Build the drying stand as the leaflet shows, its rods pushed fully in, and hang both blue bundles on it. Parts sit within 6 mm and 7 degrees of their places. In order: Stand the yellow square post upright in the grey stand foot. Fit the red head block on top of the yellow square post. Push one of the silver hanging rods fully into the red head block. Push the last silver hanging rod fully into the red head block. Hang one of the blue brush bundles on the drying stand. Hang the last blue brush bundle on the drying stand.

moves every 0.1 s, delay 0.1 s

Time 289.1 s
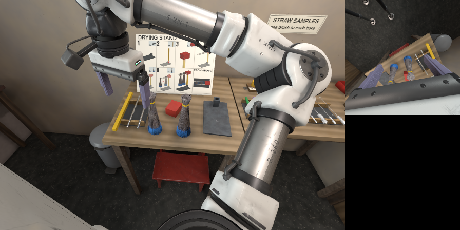C546 R472567328501600500409501542110e555538311

hold
R500498500
R500493500e500493500
R500487500e500486500
R500480500e500480500
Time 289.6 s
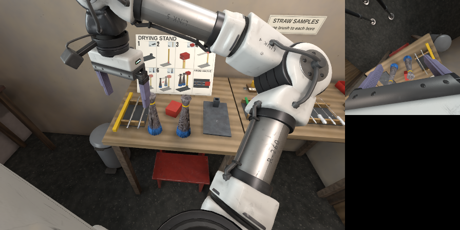C546 R472567328501600500409501542110e555538311

R500475500e499477500
R500471500e498475500
R500475500e499476500
R500478500e500477500
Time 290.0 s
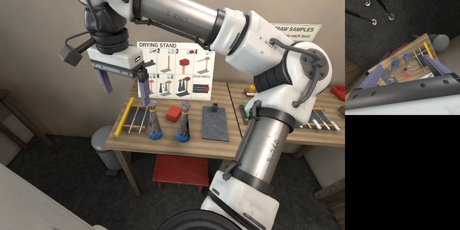C546 R472565328501600500409501542110e555537311

R500478500e500477500
R500477500e500477500
R500478500e500478500
R500479500e500478500
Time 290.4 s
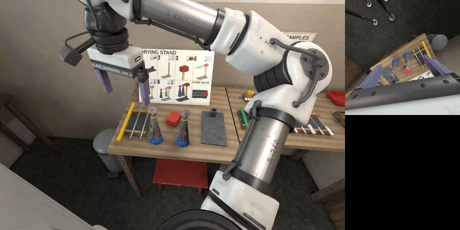C546 R472565328501600500409501542110e555537311

R500479500e500478500
R500477500e500477500
R500477500e500477500
R500478500e500478500
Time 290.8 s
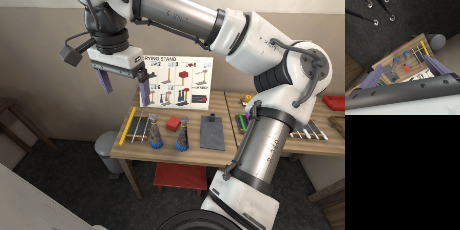C546 R472565328501600500409501542110e555537311

R500483500e501480500
R500489500e501485501
R500495500
hold
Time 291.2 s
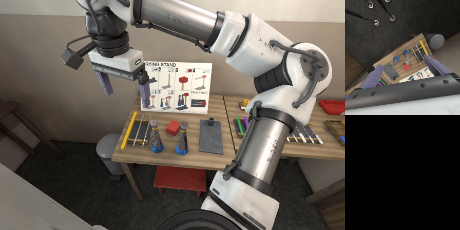C546 R472567328501600500409501542110e555538311

hold
hold
hold
B500501500
B500504500
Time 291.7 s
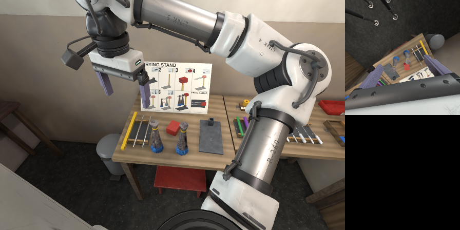C546 R472567328501600500409501542110e555538311

B500509500
B500514500
B500519500
B499523500
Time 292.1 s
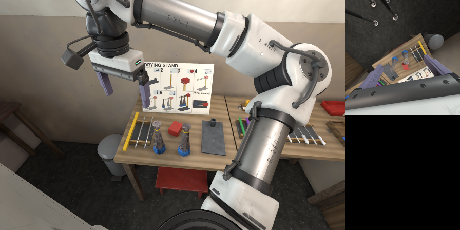C546 R472567328501600500409501542110e555538311

B499527500
B500531500
B500534500
B500537499
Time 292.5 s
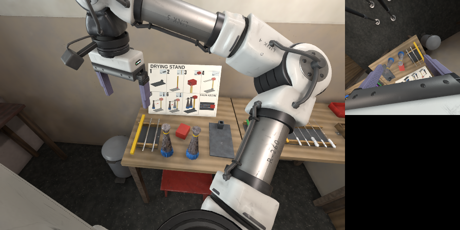C546 R472567328501600500409501542110e555538311

B499540499
B499542500
B499544500
B500545500
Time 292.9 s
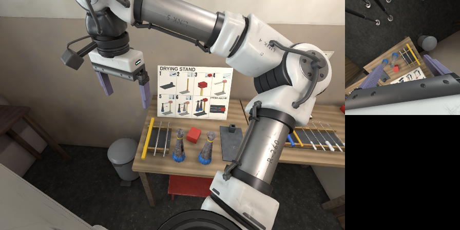C546 R472567328501600500409501542110e555538311

B500546500
B499546500
B499546500
B499545499
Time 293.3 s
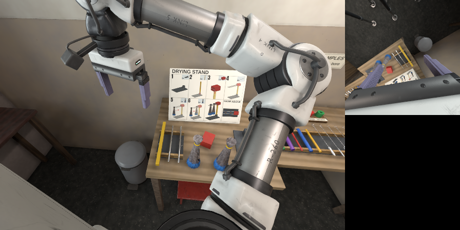C546 R472567328501600500409501542110e555538311

B500544500
B500542500
B499540500
B499537499
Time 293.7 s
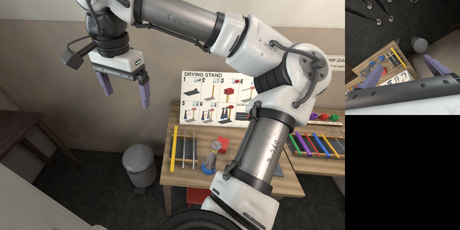C546 R472567328501600500409501542110e555538311

B499534500
B500531500
B500527500
B500523500
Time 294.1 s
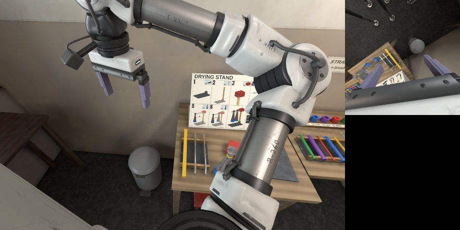C546 R472567328501600500409501542110e557538310

B500519500
B500515500
B500510500
B500505500
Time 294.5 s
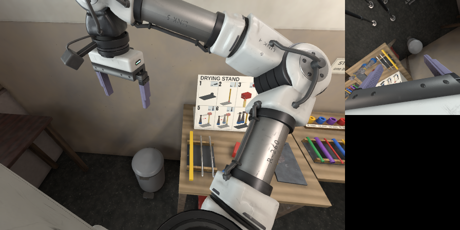C546 R472567328501600500409501542110e555538311

hold
hold
hold
hold
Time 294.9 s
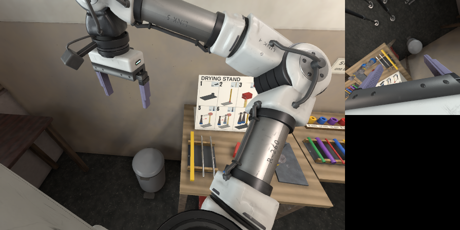C546 R472567328501600500409501542110e555538311

R510514502498511500460
R521528504496523500460
R530538505494532499460
R532540505493537499500
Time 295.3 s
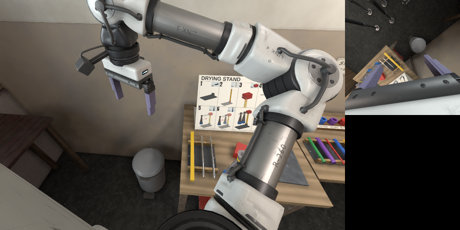C546 R478574329501600496420503560110e559540309

R531541505492540498460
R530540505492540496460
R529538504492539495473
R528537504492539494500
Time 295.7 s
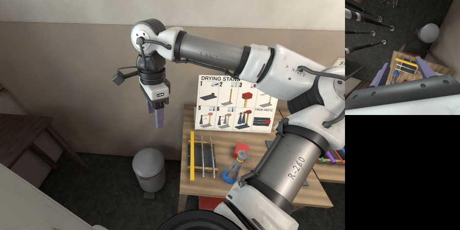C546 R492593331500599483471516595060e572544300

R527536504492540493500e514511490
R527535505492540492500e513515493
R526536505492539491500e510511494
R525536504492538490500
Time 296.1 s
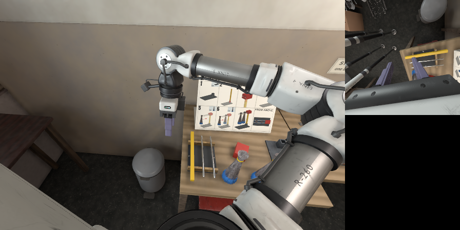C546 R503608333498596473529527592050e577549296

R525536504492538488500
R526536504492538487500
R526538505492537487500
R525539504492537486500
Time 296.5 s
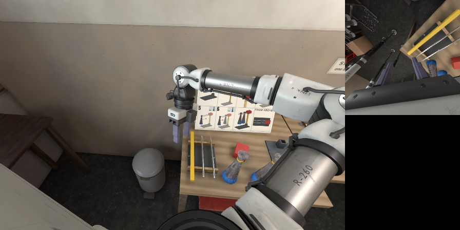C546 R514623334497593463576526560050e579550295

R524542504492537485500
R524543504491536484500
R521545504492533484500
R517543503493529485500
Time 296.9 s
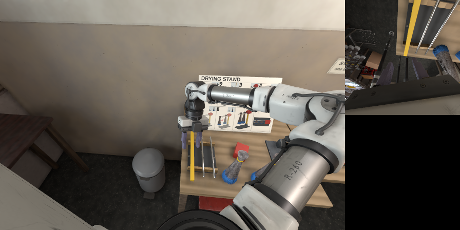C546 R522639335496589454598513517050e578553297

R510536502495520489500
R504525501497511494500
R501514500
R500505500
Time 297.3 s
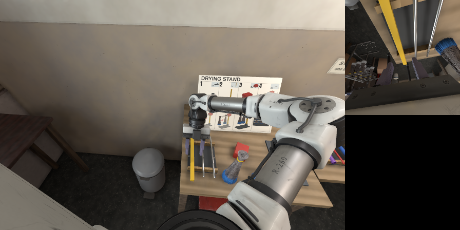C546 R526653336495586449600500491050e576560302

hold
hold
R500500500
R500502500
R499512498
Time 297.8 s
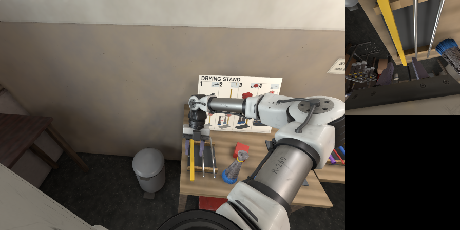C546 R526653336496586449600500492050e576560302

R498523497
R498529498
R499528499
R500522499
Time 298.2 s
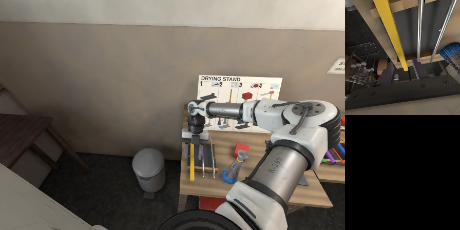C546 R525662335496586449600500492050e576566304

R499516500
R500509501
R500504500
R500501500
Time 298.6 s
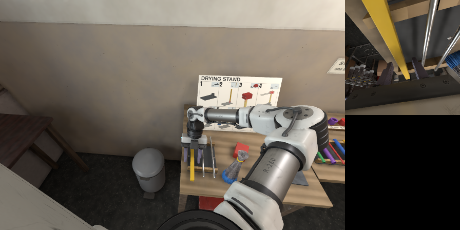C546 R525668335496586449600500492050e575569305

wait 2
R500500500500500500460
R500500500500500500460
R500500500500500500460
hold
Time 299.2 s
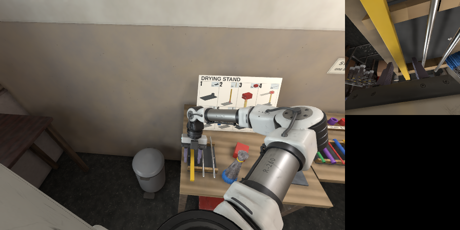C546 R525668335496586449600500492047e575569305

R500500500500500500461
hold
hold
hold
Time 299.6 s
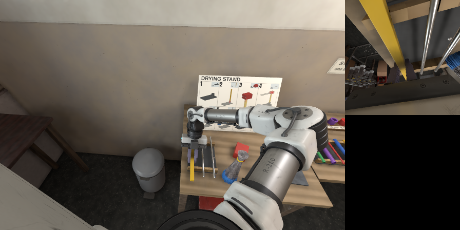C546 R525668335496586449600500492016e575569305

R500492500
R500477500
R505463504505500500500
R515457510512500499500
R526460516517501498500
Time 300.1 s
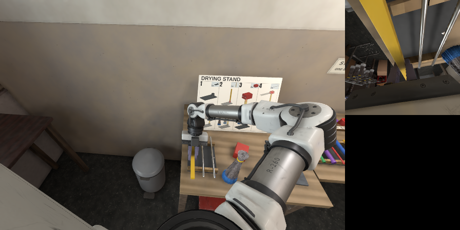C546 R526658336496588454600500492016e578559300

R534467518518501498500
R538474519519501498500e521487460
R540478518519501498500e523496457
R541482516520501498500e524506455
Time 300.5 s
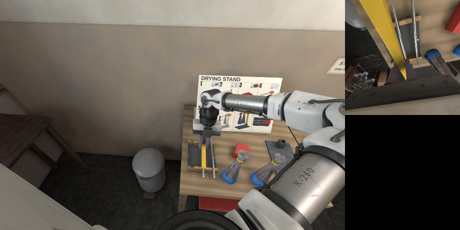C546 R540645344498598478600500491016e586551284

R541484514520500497500e521505455
R541486513520501497500
R542487512519501497500
R542489511519501498500
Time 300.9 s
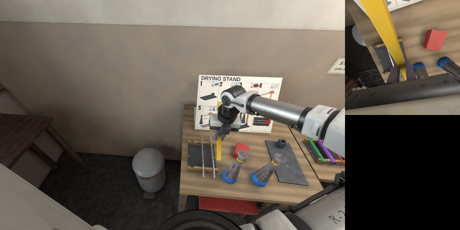C546 R557639350501600506599500489016e593552266

R542491509520501498500
R542491508520501498500
R542492507520501497500
R543492506520501497500
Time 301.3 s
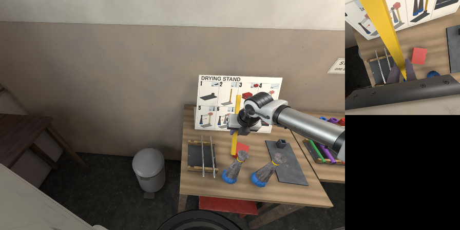C546 R574635354504594534599500488016e597555249

R543493505520501498500
R544494504520501498500
R545495504520501497500
R547495503519501497500
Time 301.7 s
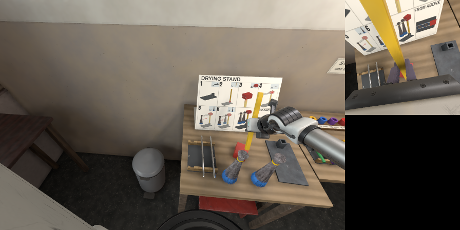C546 R592632356507581559599500487016e598564233

R548495503519501498500
R550496503519501498500
R551497504519501498500
R547497505516501498500e499521493
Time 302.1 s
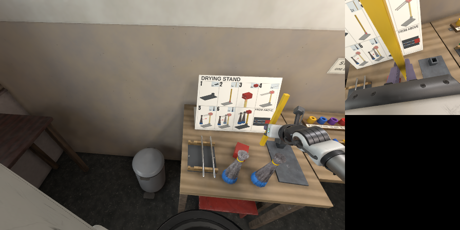C546 R612631358510562578599501486016e598577224

R538497506511500498500
R526500504506500499500
R512505502
R503507501
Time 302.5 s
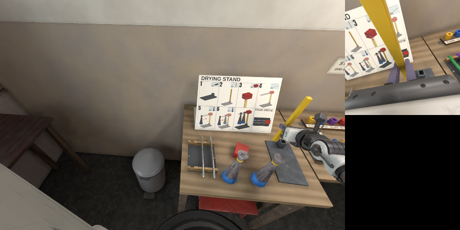C546 R626631360511550586599502486016e598582224

R499505500
hold
hold
hold
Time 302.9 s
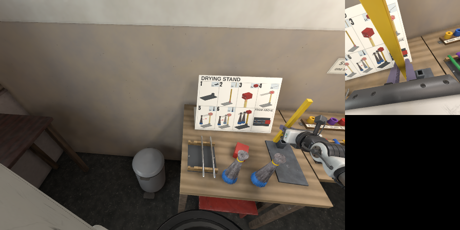C546 R626633360511550586599502486016e598583224

hold
R509500502
R518501503500500499500
R527504504
R529505505
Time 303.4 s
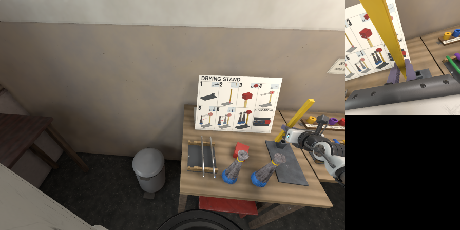C546 R631633361511550586599501486016e598587226

R523506504
R514505502
R507506500
R503506500500500499500
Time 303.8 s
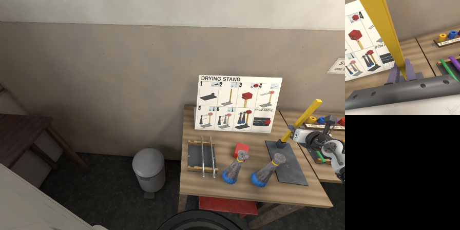C546 R639636362511550586599501486016e598594230

R500507500
R500507500
hold
hold
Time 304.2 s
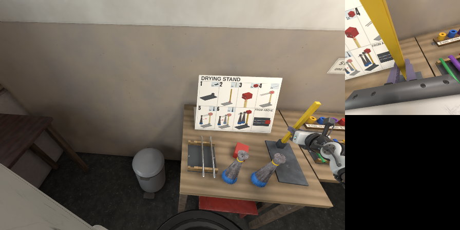C546 R639639362512550586599500487016e597595230

hold
hold
R500500500
R500503500
R500509500
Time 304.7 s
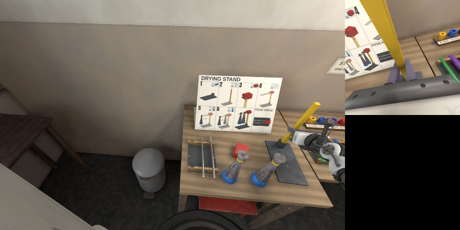C546 R639639362512550586599500486016e597595230

R499515500
R499518500
R499517500
R500514500
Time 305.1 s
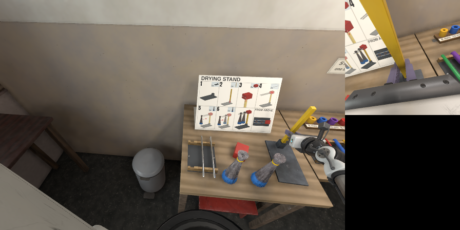C546 R639646362512550586599500486016e597600231

R500510500
hold
R499504500499500501500
hold
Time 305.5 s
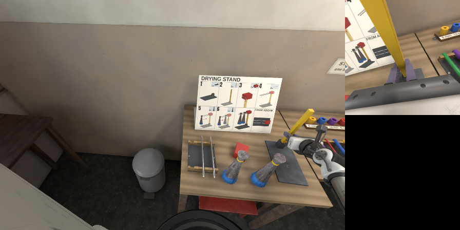C546 R639647363512550586599500486016e596602231

hold
R499505500499500500540
R499505500499500500540
R499505500499500501540
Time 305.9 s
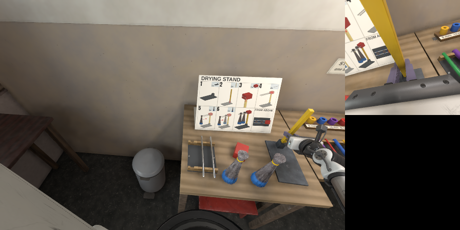C546 R639647363512550586599500486016e597601231

R500505500499500501540
R500501500500500500540
R500499500500500500539
hold
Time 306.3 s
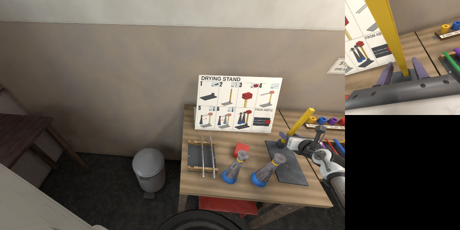C546 R639649362512550586599500486056e596601231

R500500500
hold
hold
hold
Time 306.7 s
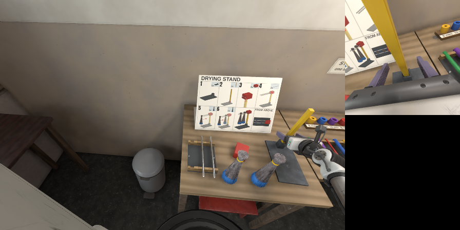C546 R639649362512550586599501486076e596601231

hold
R499497492
R497492478
R496489468498498498500
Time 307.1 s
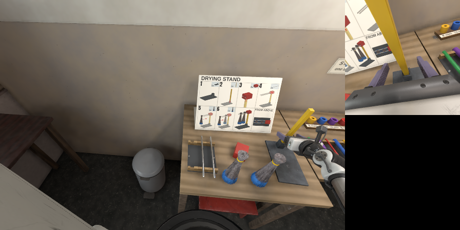C546 R638647358512550586599501486076e596600227

R495490468496495494500
R492490474491490488500
R489488478486484480500
R485486482482479475500
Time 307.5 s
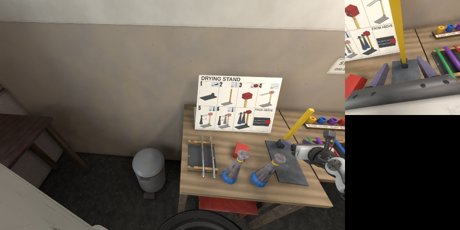C546 R635642347510558581599483500076e595592218

R482487484480476475500
R479487489480473476500
R477488492481472478500
R475490494482471479500
